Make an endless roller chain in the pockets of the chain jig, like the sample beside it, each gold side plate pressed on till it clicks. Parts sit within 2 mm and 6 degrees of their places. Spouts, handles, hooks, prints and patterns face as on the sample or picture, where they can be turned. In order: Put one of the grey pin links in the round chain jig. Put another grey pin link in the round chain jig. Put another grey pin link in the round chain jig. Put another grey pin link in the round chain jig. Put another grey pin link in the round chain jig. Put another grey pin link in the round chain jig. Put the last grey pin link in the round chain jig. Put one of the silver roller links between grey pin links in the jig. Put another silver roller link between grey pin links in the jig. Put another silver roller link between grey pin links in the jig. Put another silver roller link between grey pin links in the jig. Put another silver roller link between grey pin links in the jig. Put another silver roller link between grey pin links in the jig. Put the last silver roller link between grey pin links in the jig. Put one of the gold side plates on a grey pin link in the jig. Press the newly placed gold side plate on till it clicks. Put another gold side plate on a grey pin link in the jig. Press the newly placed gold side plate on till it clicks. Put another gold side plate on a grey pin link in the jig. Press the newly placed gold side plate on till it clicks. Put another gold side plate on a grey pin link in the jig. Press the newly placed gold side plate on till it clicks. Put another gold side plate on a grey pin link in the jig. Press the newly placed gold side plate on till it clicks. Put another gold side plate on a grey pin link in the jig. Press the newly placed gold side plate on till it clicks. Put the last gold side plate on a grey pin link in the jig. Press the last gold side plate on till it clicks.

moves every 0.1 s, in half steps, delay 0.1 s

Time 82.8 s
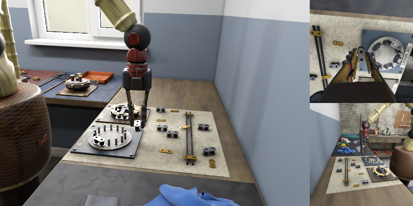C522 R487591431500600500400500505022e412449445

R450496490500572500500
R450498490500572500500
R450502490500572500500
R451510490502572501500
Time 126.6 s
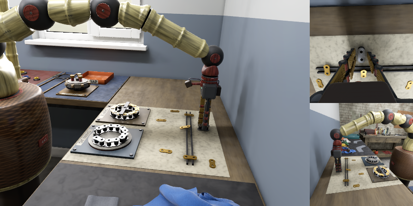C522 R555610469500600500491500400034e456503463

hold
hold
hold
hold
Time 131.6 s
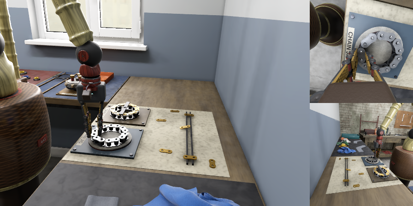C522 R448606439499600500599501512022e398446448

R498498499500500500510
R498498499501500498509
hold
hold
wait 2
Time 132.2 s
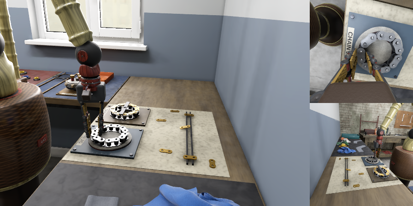C522 R448606439500600501599500512031e398446448

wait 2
R498490499
R498482499
R498470499
R498460499
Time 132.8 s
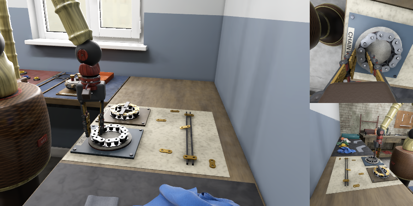C522 R448605439500600501599500512031e396445448

R505462498
R514474493499502502500
R539488487499504502500
R569496480500508500500
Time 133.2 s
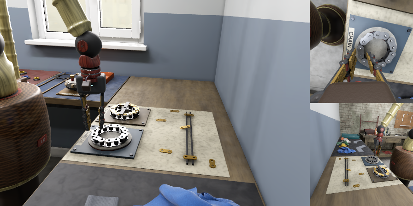C522 R449598438500600500599500512031e393442449

R595500472500508500500
R611498466500508500500
R618496465500508500500
R621496464501510498500
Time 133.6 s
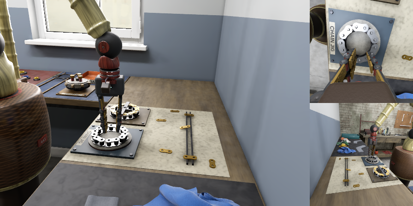C522 R468598433499600500600501506031e404447446

R621496464499510497500
R621496464499508497500
R621496464499508497500
R621496464499508497500
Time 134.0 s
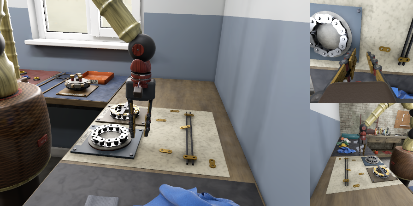C522 R494598426498600500600502500031e420457442

R621498464499508497500
R621498464499508497500
R621504464499508497500
R620510466499508497500
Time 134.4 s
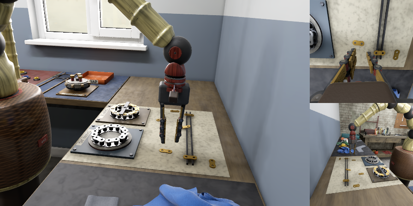C522 R519598419498600500600502494031e435471438

R608522469501508498500
R598528471499508497500
R577532477499508497500
R556532484499506497500
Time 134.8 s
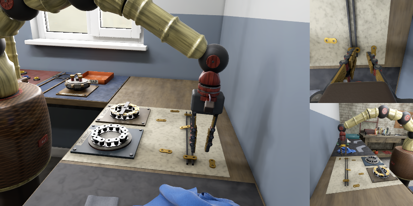C522 R543603412498600500599502488031e449493434

R530524492500504496500
R511512496
R500500500
hold
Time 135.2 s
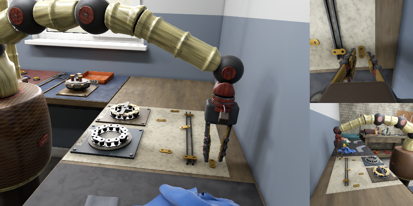C522 R552608409499600500599501485031e454506432

hold
hold
hold
hold
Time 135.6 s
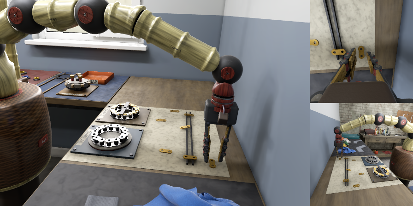C522 R552609409499600500599501485031e454506432

hold
hold
R496508503
R496522503
R496524503
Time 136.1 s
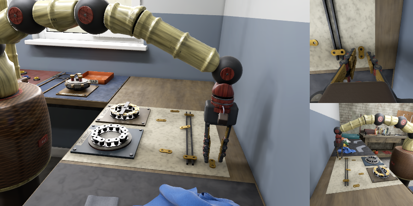C522 R551610410499600500599501485031e454506432

R499514502
R497504501
R496500500
R496500500500500500497
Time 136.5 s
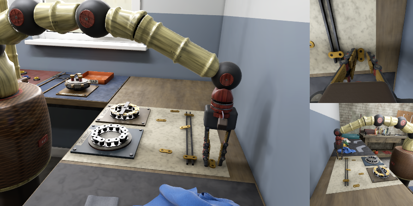C522 R552613410500600500599500485031e455508432

R496500500500500500490
R496500500500500500490
R496500500500500500490
hold
hold
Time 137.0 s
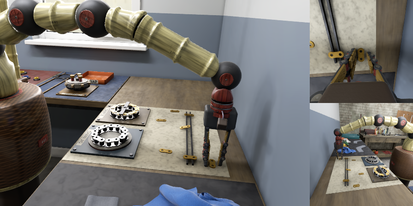C522 R552613410500600500599500485031e455508432

R496500500500500500474
hold
hold
hold
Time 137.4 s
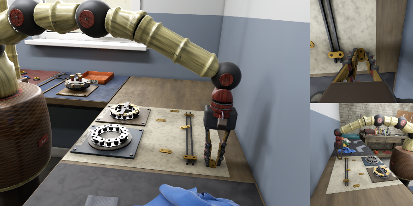C522 R552613410500600500599500485021e455509432

hold
hold
hold
hold
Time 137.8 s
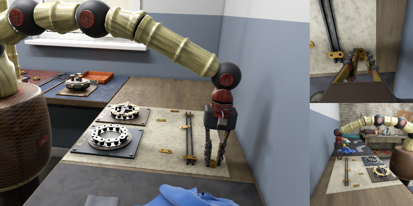C522 R552613410500600500599500485020e455509432

hold
R496492500
R490482502
R477458507500498500500
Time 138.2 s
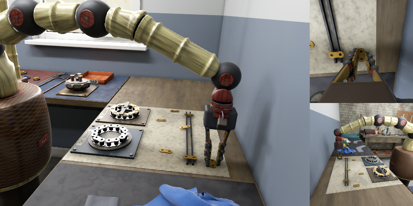C522 R552613410499600500599501485020e455508432

R459434516500494500500
R436430527500492500500
R418442534501492503500
R402462540501490503500
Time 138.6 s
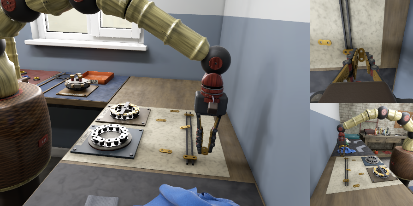C522 R542602414500600500599500489020e449492435

R390478545501490503500
R379490549501490503500
R376494552501490503500
R376496552501488503500
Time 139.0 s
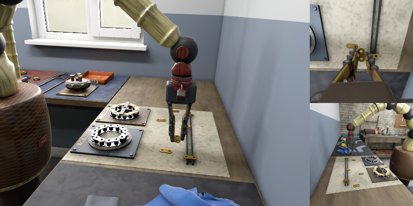C522 R519598424500600500600500496020e435471440

R377498550501488503500
R378498548502490501500
R379498549502490501500
R390500545501490503500
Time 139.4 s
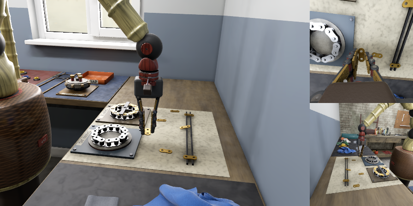C522 R494598434501600500600499504020e420457445

R406504540499490502500
R434510527501492503500
R462512515501494503500
R485510504
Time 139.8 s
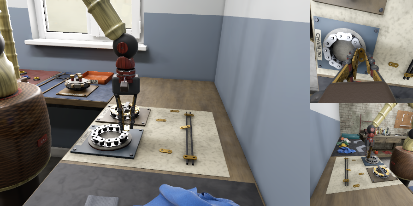C522 R477600442500600500599500511020e410450450

R494506499
hold
hold
R498496499
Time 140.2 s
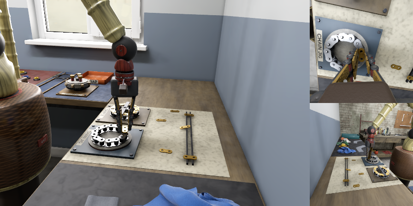C522 R476602442499600500599501511020e410451450

hold
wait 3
R499498497
hold
hold
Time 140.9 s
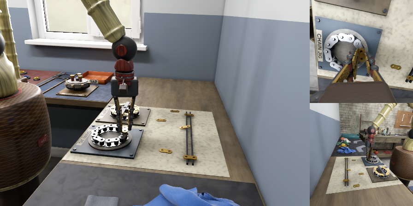C522 R476602442499600500599501511020e410451450

hold
R497502496
R497508496
R498508499
R498506499
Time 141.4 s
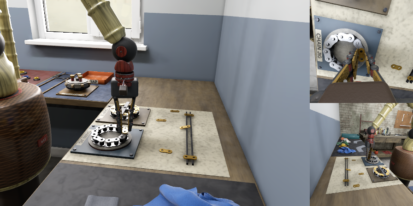C522 R476603442499600500599501511020e411452450

hold
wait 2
R498496499
hold
hold
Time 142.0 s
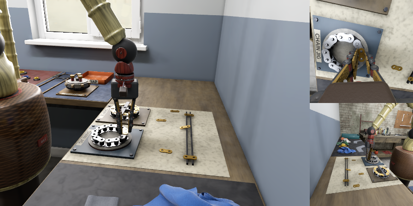C522 R476603442499600500599501511020e412452450

hold
R498498499500500500510
R498498499500500500507
hold
hold
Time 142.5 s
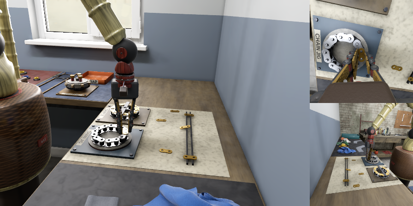C522 R476604442499600500599501511021e412452450

hold
hold
R497494496
R497490496501500498500
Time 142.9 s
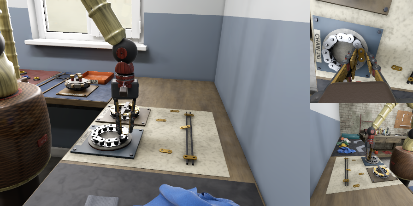C522 R476604442499600500599501511027e412452450

R497488496501500498484
hold
hold
hold
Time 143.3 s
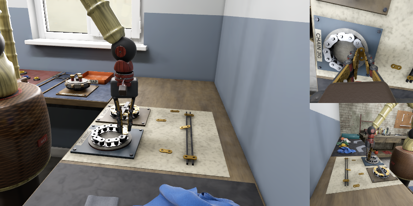C522 R476602442500600500599500511013e411451450

hold
R498496499
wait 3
R499502497
R498510499
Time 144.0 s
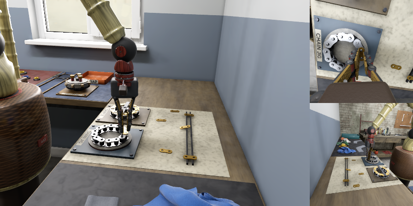C522 R476602442500600500599500511011e411451450

R496518498
R494524499
R494526499
hold
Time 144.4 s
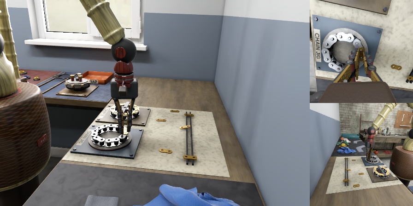C522 R476603442500600500599500511011e412452449

hold
R496510498
R498496499
R498490499
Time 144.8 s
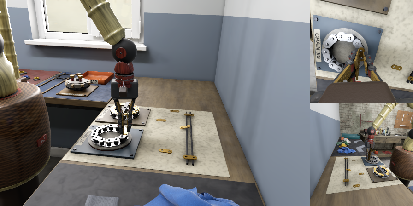C522 R476603442499600500599501511011e412453449

R498484499
R496474503499508497500
R502468510501518498519
R515476525500538500500
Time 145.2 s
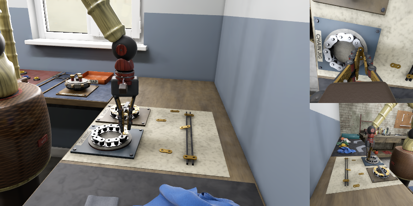C522 R476600442500600500600500508011e410451450

R530486539500556500500
R542496555500566500500
R550496568502568501500
R552498573502570501500
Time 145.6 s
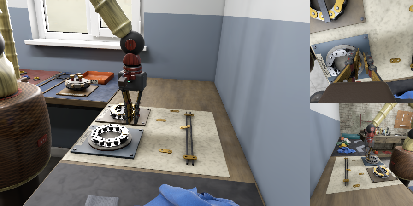C522 R483598451500600500595500469016e412451454

R554496574503570499500
R552496573503570499500
R553498571503570499500
R554502572500570500500
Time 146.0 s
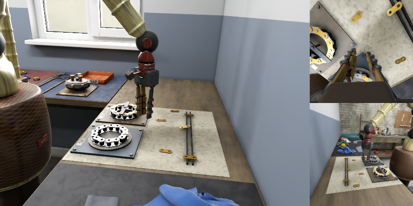C522 R495598467499600500568501427030e419455461

R553512571500570500500
R552524569501570498500
R545532563503568499500
R532534548503562499500
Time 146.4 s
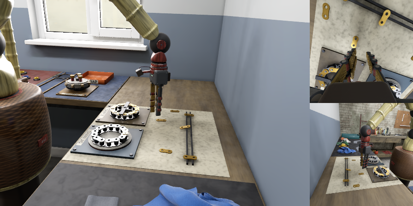C522 R506602482499600500525500403030e427463468

R523530531502552496500
R509520513502532496500
R501508503
hold
